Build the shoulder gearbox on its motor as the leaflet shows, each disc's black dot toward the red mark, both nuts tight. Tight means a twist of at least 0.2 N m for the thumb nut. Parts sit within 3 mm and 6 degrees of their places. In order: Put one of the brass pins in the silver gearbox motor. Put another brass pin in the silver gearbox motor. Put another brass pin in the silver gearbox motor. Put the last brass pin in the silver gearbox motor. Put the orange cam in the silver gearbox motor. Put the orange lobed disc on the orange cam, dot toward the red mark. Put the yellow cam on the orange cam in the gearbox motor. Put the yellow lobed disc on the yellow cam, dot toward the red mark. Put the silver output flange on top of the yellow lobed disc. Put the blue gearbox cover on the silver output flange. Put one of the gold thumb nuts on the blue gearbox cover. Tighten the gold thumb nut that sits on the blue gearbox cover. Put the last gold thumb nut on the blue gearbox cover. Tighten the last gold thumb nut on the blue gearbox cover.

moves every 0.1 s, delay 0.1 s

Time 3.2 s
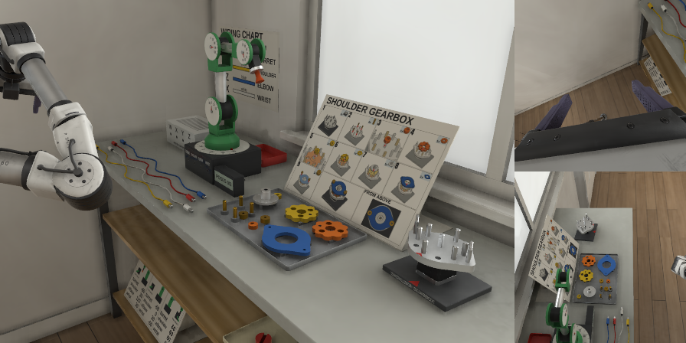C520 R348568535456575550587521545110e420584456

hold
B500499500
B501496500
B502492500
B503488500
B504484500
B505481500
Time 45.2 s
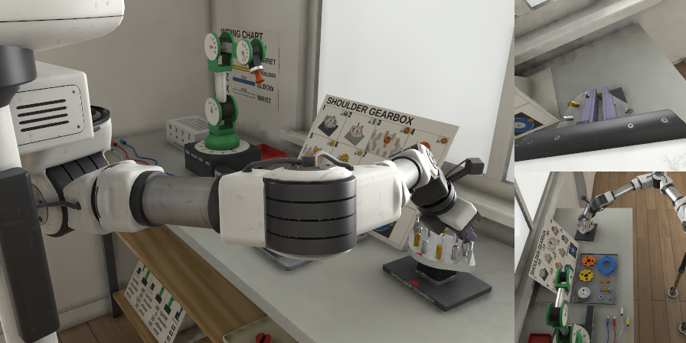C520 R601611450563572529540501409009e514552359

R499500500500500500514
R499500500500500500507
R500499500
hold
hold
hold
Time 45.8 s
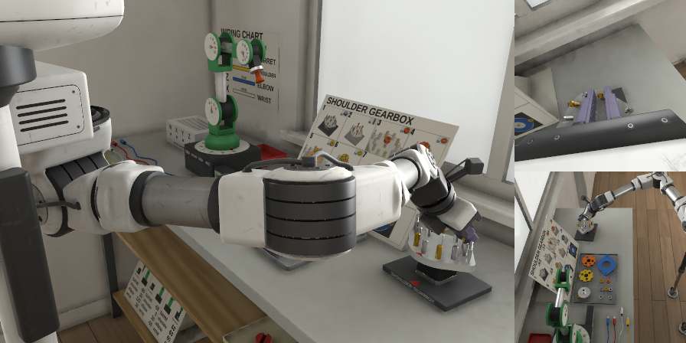C520 R601611450563572529540501409016e514552359

R500500500
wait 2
R499490500
R497480501
R489469506500497500500
R478467511499494501520
R464478517499490502500e492481494
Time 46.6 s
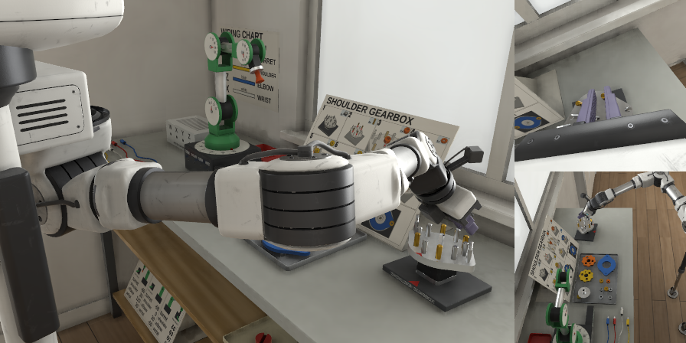C520 R600606450563572529541501409016e513548358

R454495522499487502500e493489493
R445510527499484502500e495497493
R440515529499482502500
R436516530498481502500
R435517531498481502500
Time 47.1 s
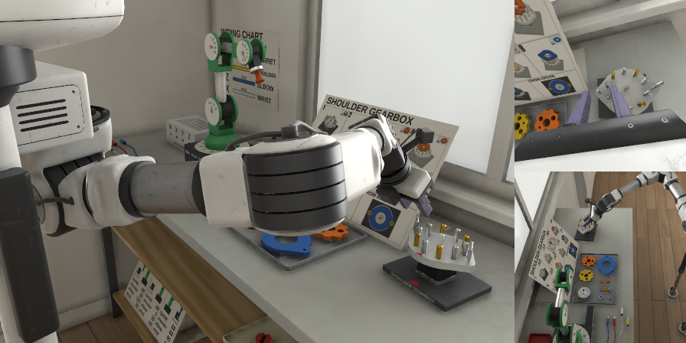C520 R579600460554574540559501419036e509543355

R435517531498481502500
R436517531498482502500e506502509
R435516530498482502500e507500511
R435517530498481502500
R435517529498481502500
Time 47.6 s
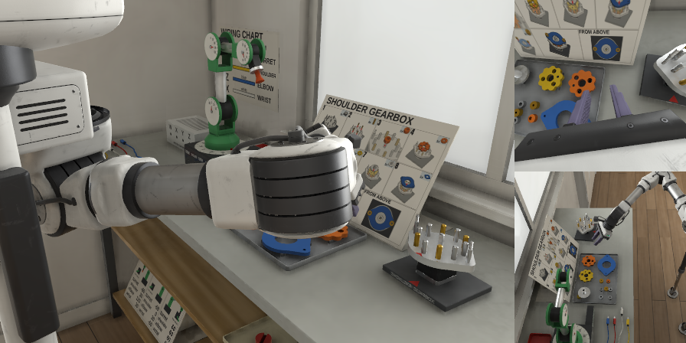C520 R543609477535577553583500444036e511545358

R436516529498481501500
R435516529498482501500e514505530
R436516528498482501500
R444514524498484501500
R456512519498487500500
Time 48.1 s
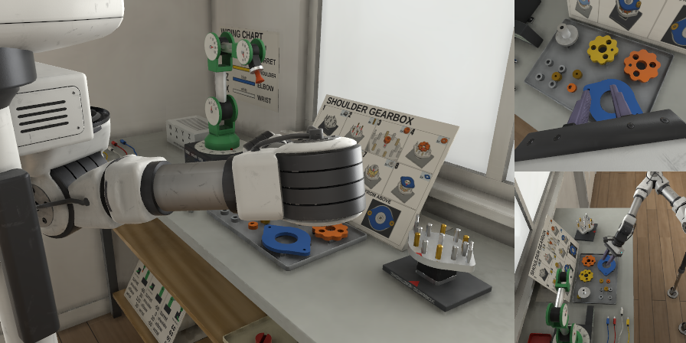C520 R510617491516580558596500474036e518548371

R471512513499492500500
R483513508499496501500
R493509503500498501500
R498504501500499500500
hold
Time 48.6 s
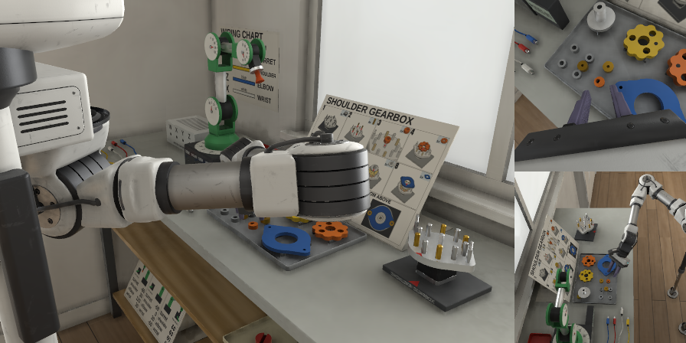C520 R497623497508581558599500487036e522553380

hold
hold
R501503506
R502506514500501500500
R502512520500502500500
R502516520
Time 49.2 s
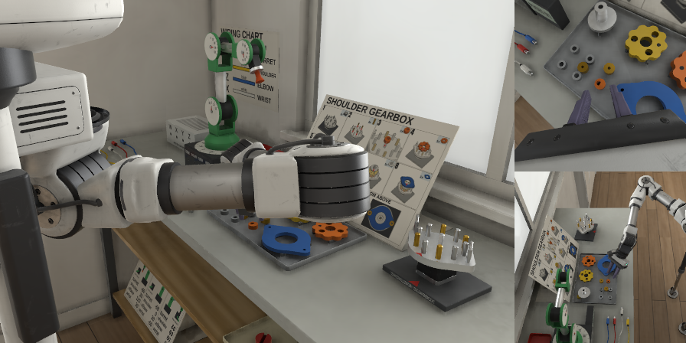C520 R497624500508581558599500487036e523554383

R502518514500501500500e504512516
R501516507
R500510502
hold
hold
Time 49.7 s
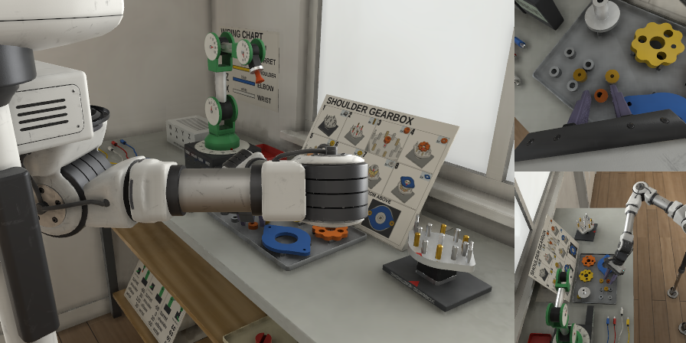C520 R497632506508581558599500485036e524560390

R500499500500500500475
hold
hold
hold
hold
hold
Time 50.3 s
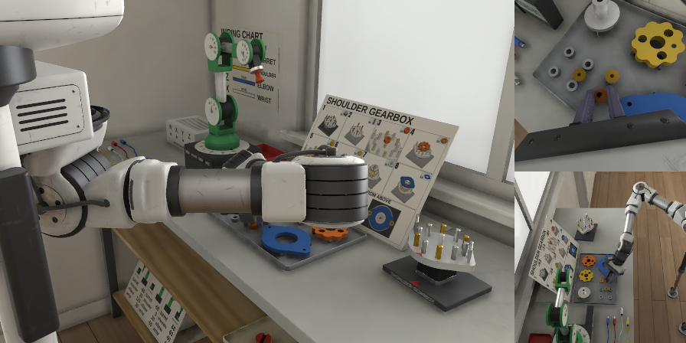C520 R497632506509581558599500485023e524560390

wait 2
R500492500
R502484500500501500500
R508481496500505500500
R517483490500509500500
R531484482500516500500
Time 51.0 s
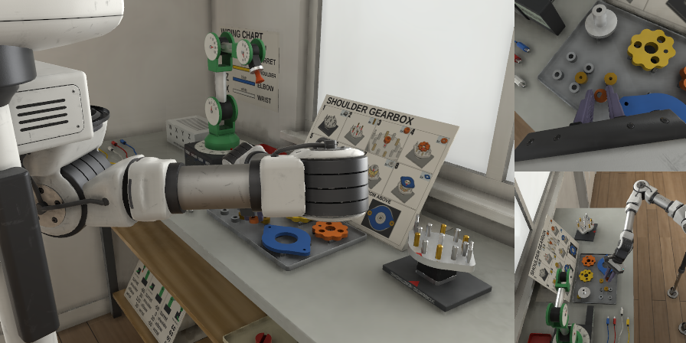C520 R498628506509581558599500484022e524557389

R544484475500523500500e494489475
R554483469500529500500e493490473
R560481466500532500500e492488475
R562480464500533500500e492488478
R562481463499533500500e493488483
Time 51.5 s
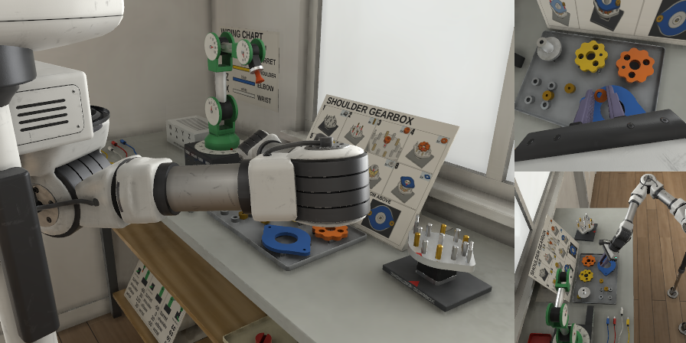C520 R521618493532581549584500445022e521552377

R562481463499533500500e494488488
R561480463500534500500e495488492
R560480463500534500500e496487495
R560480462500533500500
R559480462499533500500
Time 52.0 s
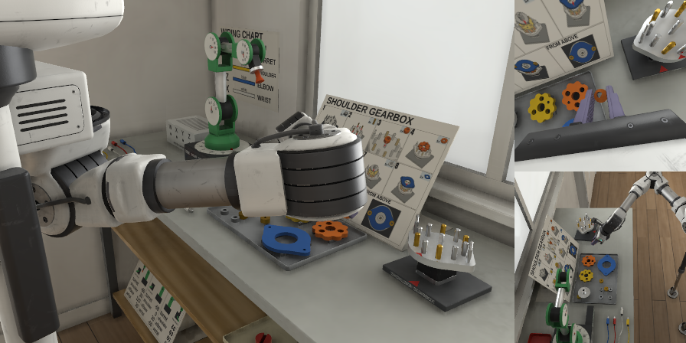C520 R552609474553581524540501408022e518546371

R558480462499533500500
R554481465500531500500
R548485468500528499500
R540495473500524499500
R533507478500519500500
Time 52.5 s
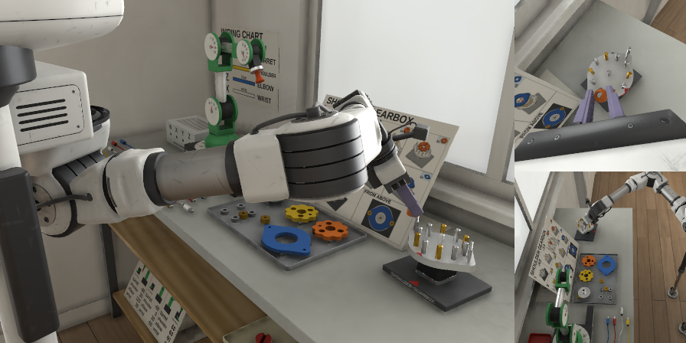C520 R577600457557582495490501400022e518543374

R520518487500512500500
R509521494
R502515499
hold
R500501500500500500500
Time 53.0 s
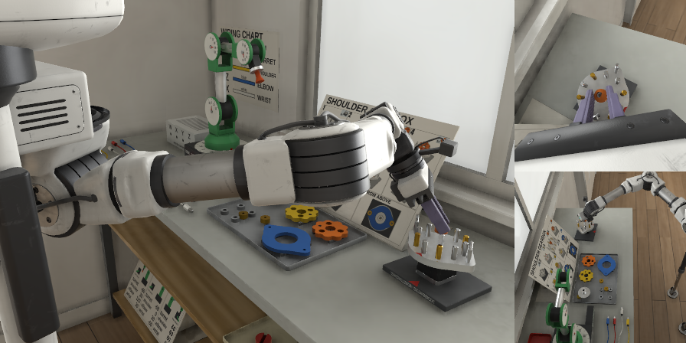C520 R589605449555582481467500405022e520547378

hold
hold
R500501500
R500503500500501500500
R501505500
R501505500
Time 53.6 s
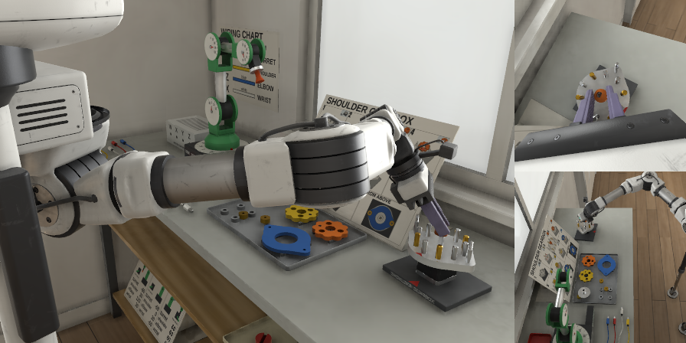C520 R589607449555582481467501406022e520547378

R500505500
R500506500
R500506500
R500506500
R500506500
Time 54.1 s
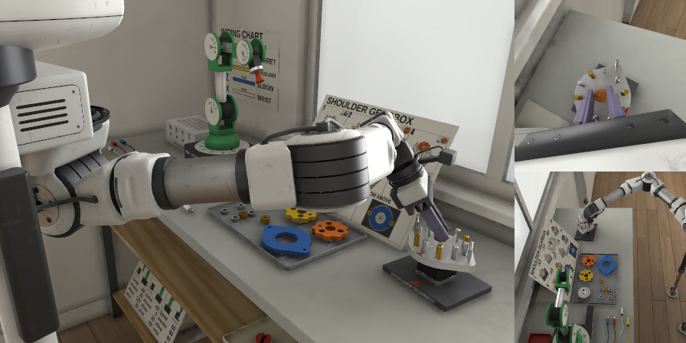C520 R589609449555582481466500406022e521548378

R500507500
R500506500
R500506500
R500506500
R500506500
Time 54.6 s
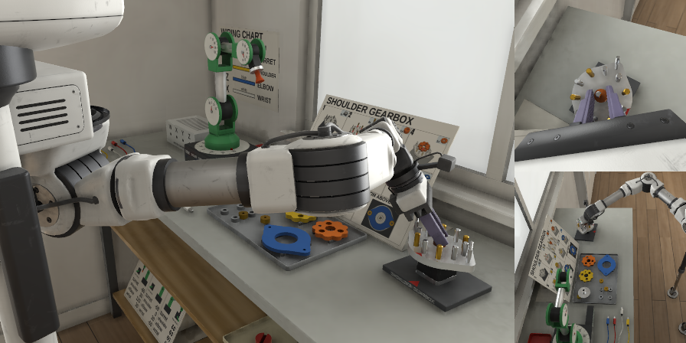C520 R589613449555582481467500406022e521550378

R500505500
hold
hold
R500501500500501500515
R500501500500501500507
hold
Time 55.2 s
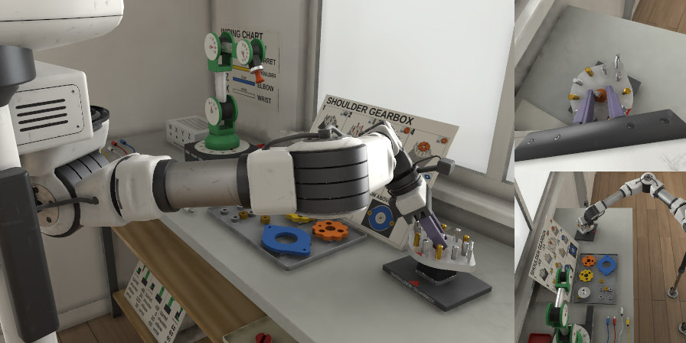C520 R589614449555581481467501406022e521551379

hold
hold
hold
hold
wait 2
R500491500
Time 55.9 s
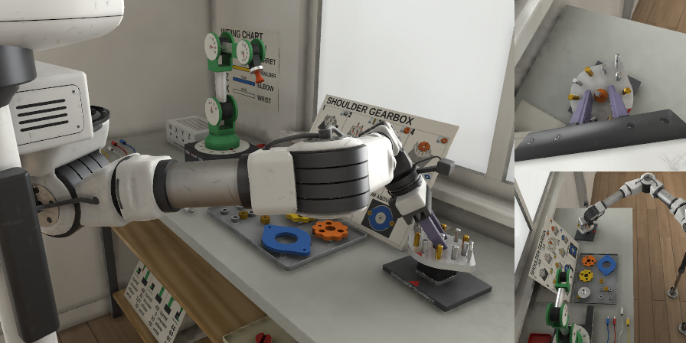C520 R589614449555581480466501406029e521551379

R500482500
R497469503500499501500
R493464507501498503540
R484469517502496506540
R474484526503495510540
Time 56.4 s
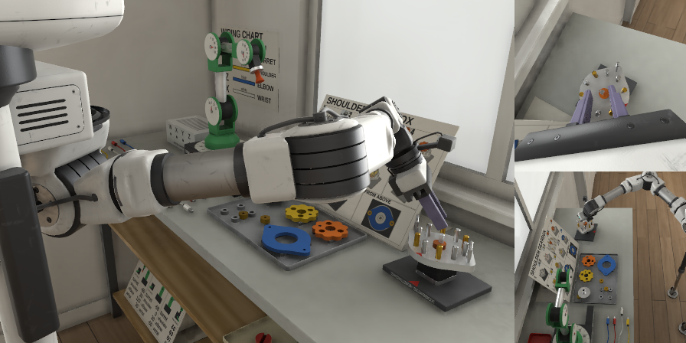C520 R588603451554582482467500406029e520545379

R466501535504493513540
R462513539504492515540
R458520542504491516533
R456522544503491517500
R454522545503490517500
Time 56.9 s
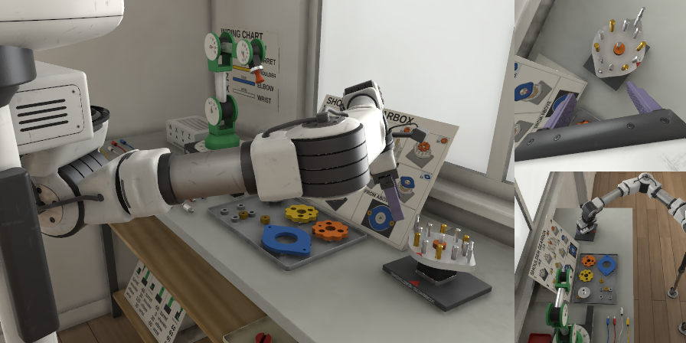C520 R569605469534594493480500402095e522547385

R454522544503490517500
R457521541502491516500
R461520537501492515500
R468521530501493513500
R476524522501495510500
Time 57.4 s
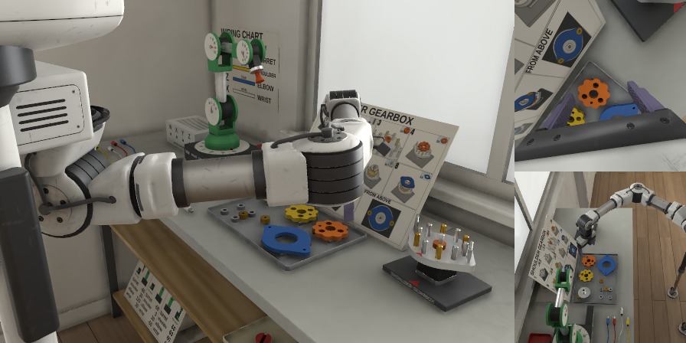C520 R548615490507600499496500400095e525556400

R486524513
R494521506500499502500
R499512502
R500505500
hold
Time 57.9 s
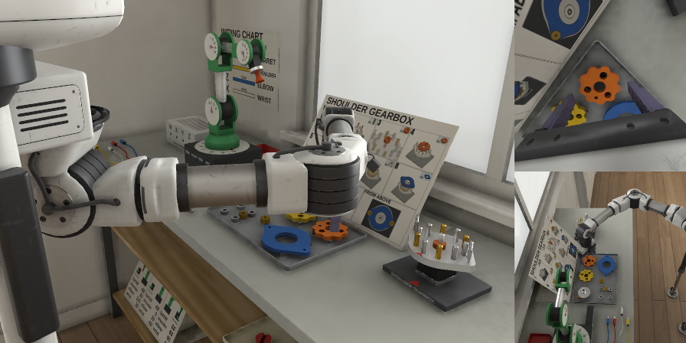C520 R543624495500600500499500400095e525563406

hold
hold
R500506500
R500511501
R499515501
R500513501
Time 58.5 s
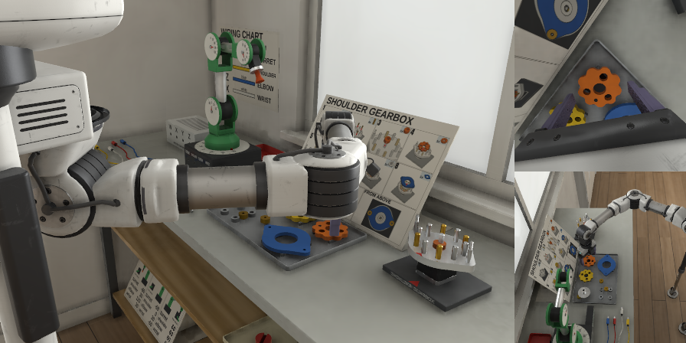C520 R543627495500600500499500400095e525564406

R500509501
hold
hold
R500500499500500500475
hold
hold
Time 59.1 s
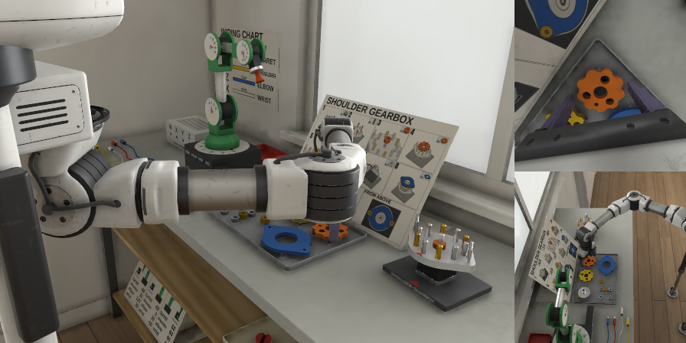C520 R543630495500600500499500400095e525566406

hold
hold
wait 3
R500491500
R500480500
R502463498500499500500
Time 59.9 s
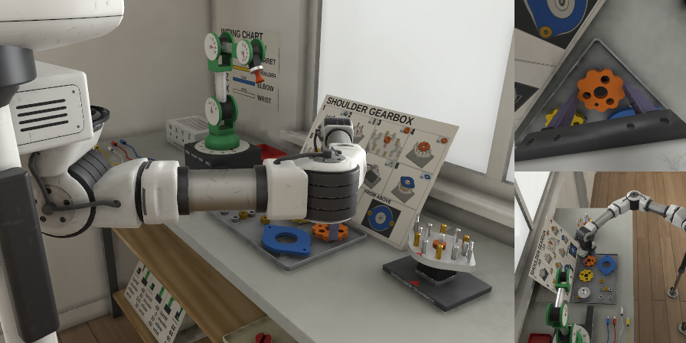C520 R543630495500600500499500400082e525565406

R505451495500497500500
R513444488500492500500
R520446480500486500500
R530455470500480500500
R537466462500475500500
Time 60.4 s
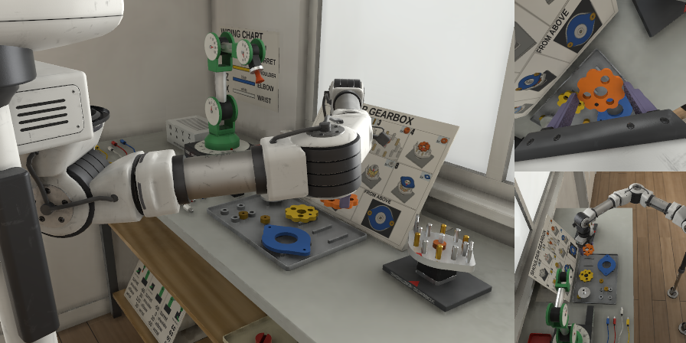C520 R547607490500600500510500401082e525554403

R543480456500472500500
R546489454500470500500
R547496453500470500500
R546498454500470500500
R542500457500472499500
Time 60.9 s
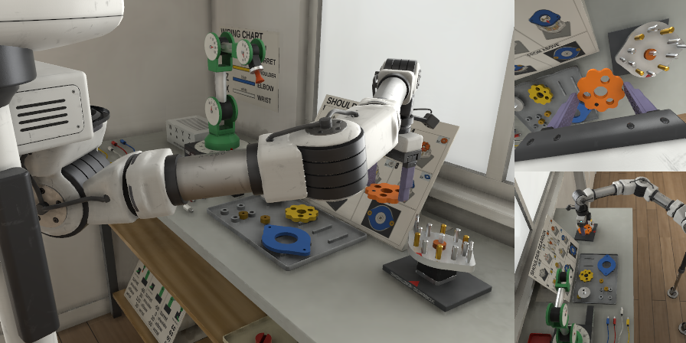C520 R568596469499600500555501416082e524550391

R538502462500474499500
R531510469500479499500
R524519476500484500500
R514524485500490500500
R506523493
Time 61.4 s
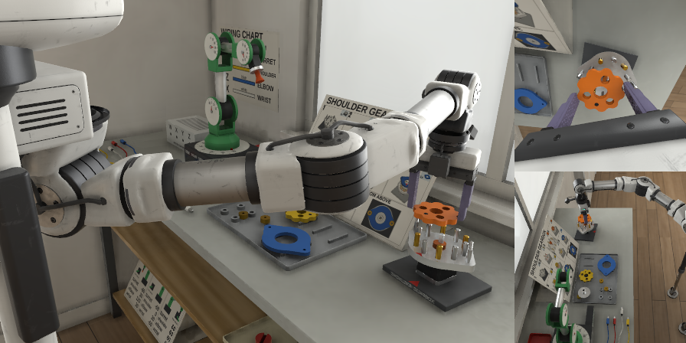C520 R586600451499600501583501445082e523553387

R502514498
hold
hold
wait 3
R500502501
R500505501
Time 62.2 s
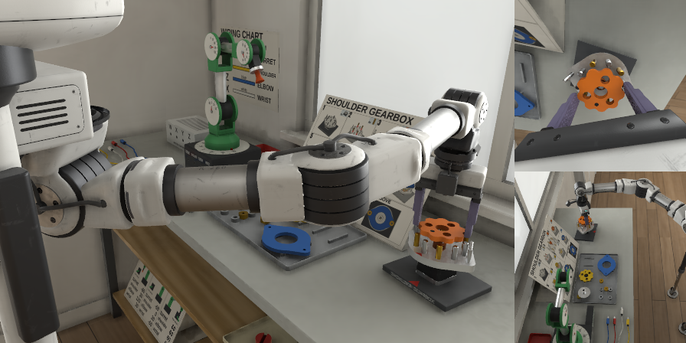C520 R588606450499600500585501448082e524556386

R500506500
R500506500
R500506500
R500506500
hold
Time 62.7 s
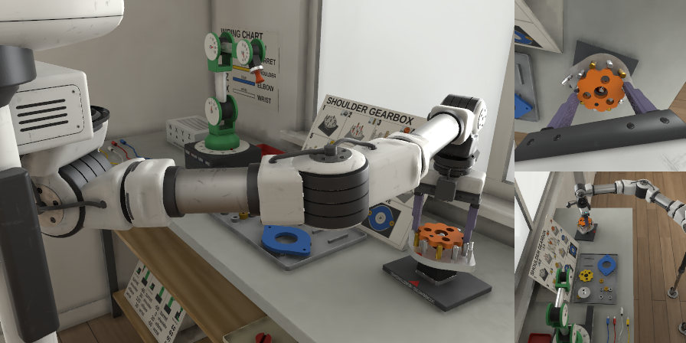C520 R588609450499600500585501448082e524557386

hold
R500500500
hold
hold
hold
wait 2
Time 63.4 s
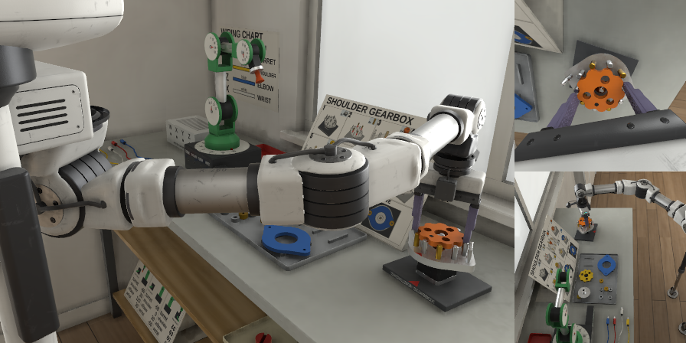C520 R588609450499600500585501448082e524557386

R500500500500500500514
R500500500500500500507
hold
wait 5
R499492500
R497486501
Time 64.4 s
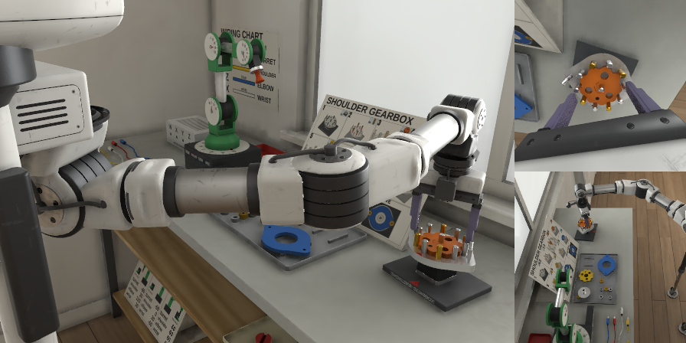C520 R588609450499600500585501448089e524557386

R491485506502499499500
R482492511504499498460
R470497519506499496460
R458500526508499495460
R449501532510498494460
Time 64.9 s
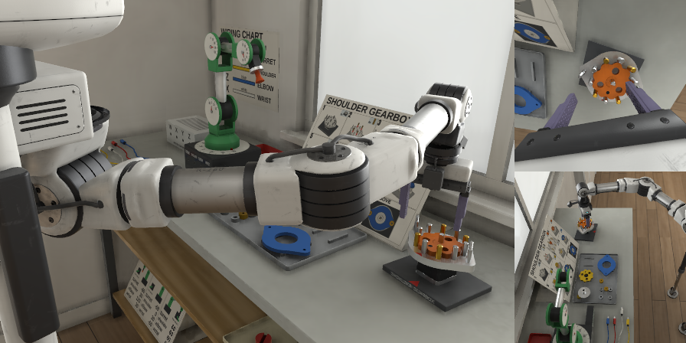C520 R583604453501600504586501449089e523556381

R444500535511498494473
R443500537512497494500
R443500540512497494500e498514491
R446500543513498494500e500513498
R448500546513498494500e503512508
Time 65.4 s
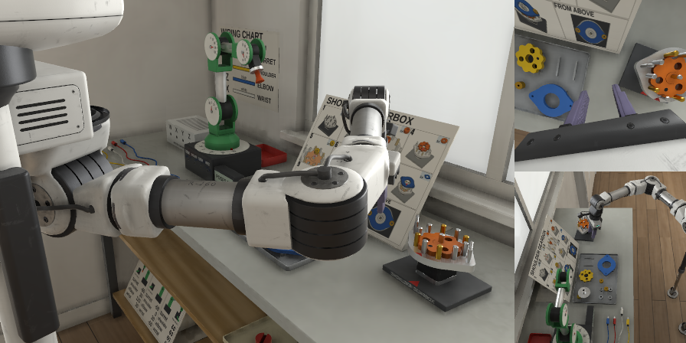C520 R554604471513596524588500452043e520560371

R451500549512498494500
R453499552512497494500
R457500555512497494500
R460500557513498494500
R462499559513498494500
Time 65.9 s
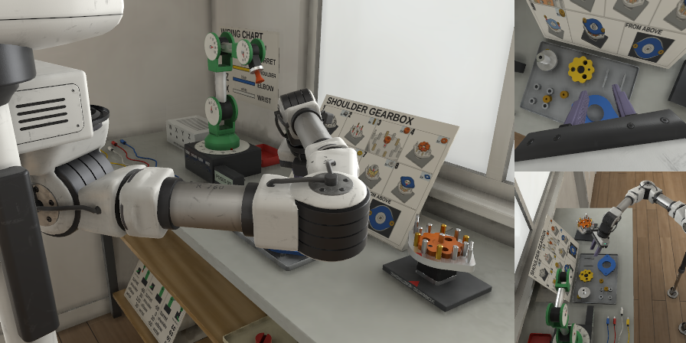C520 R530604496522587544590500456043e523564381

R464499559512498494500
R467501555511498495500
R471505550511498495500
R477518540509498496500
R483530530507499497500
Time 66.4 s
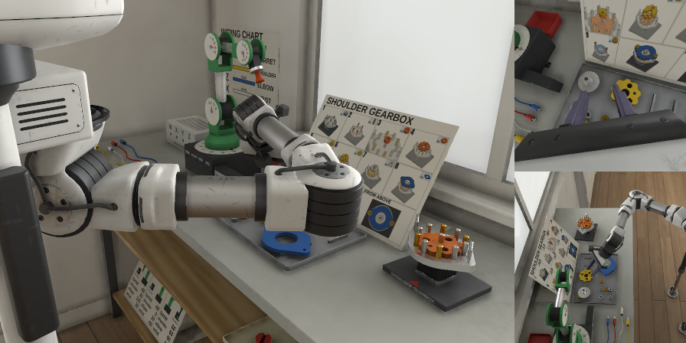C520 R513604522527575560591500458043e525569403

R491533517
R497526507502500499500
R500514501
R501506499
hold
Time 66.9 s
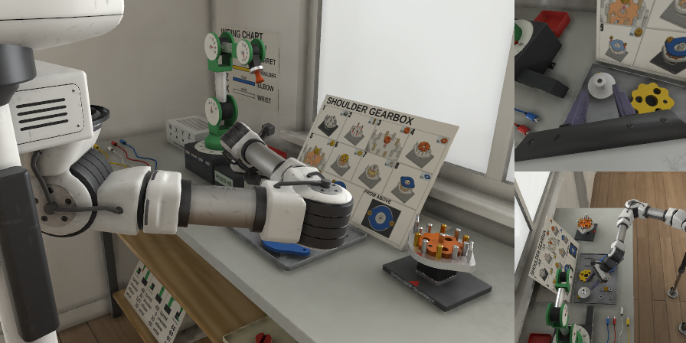C520 R507616533529569567591500460043e524578410

hold
R500500500
R501501504
R504504510
R507508517
R509512521
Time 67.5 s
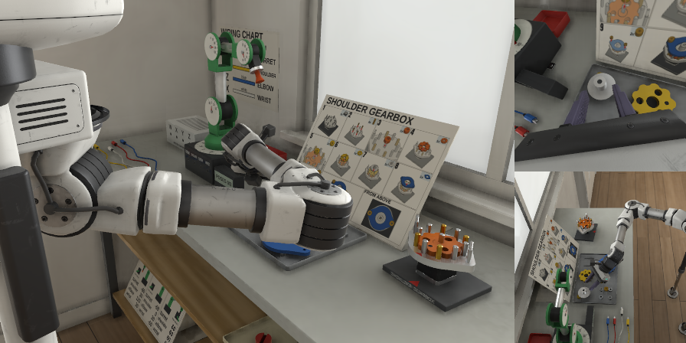C520 R508617534529569567591500459043e524579411

R508515519
R506517511
R503513505
hold
R499501500
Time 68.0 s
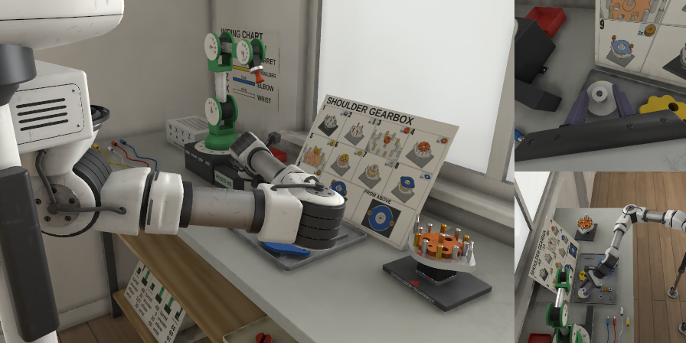C520 R511624542529569566591500459043e522583416

hold
R500500500500500500469
hold
hold
R500500500
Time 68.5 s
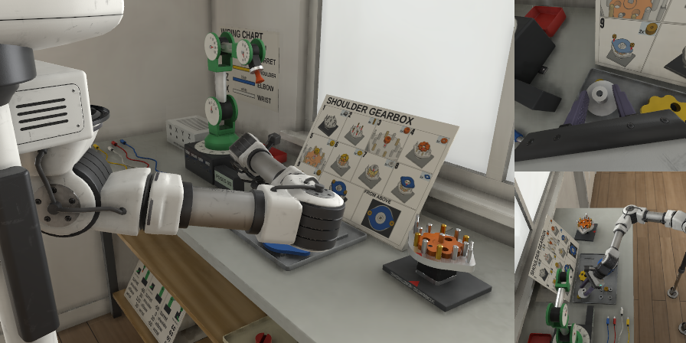C520 R511624542529569567591500459043e522583416

hold
hold
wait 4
R498496498
R494492496
R488491492
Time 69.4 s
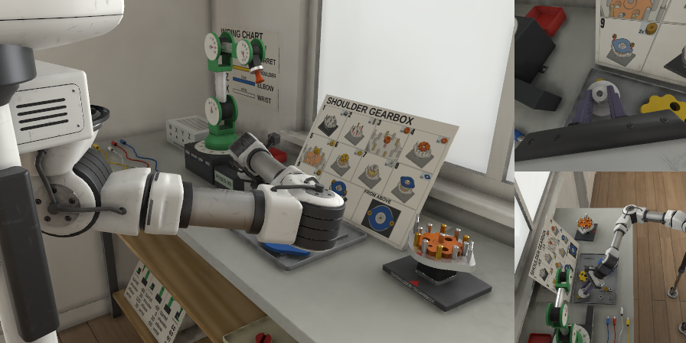C520 R511624541529569567591500460025e522583416

R482496488
R479500486e501499495
R480502486e501500495
R487504491
R493508495
